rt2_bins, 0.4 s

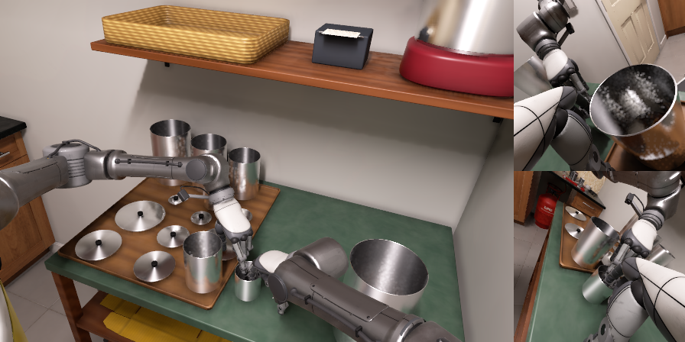R 563 45 57, 1 7 -100, 7 99 7, 57, tips 10 1 134, 16 102 135, 7 47 80, -11 43 71. L 573 180 58, -1 -7 -100, 7 99 -7, 58, tips 10 0 134, 16 -102 135, 7 -47 80, -11 -44 71. Base. Camera 153 -344 733, 58 62 -52, 75 -66 5

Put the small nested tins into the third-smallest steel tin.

0 128 129 126 128 128 128 151 128 128 128 128 128 128 128 128 128 128 128 128 128 127 126 128 128 128 150 128 128 128 128 128 128 128 128 128 128 128 128 128 128 128
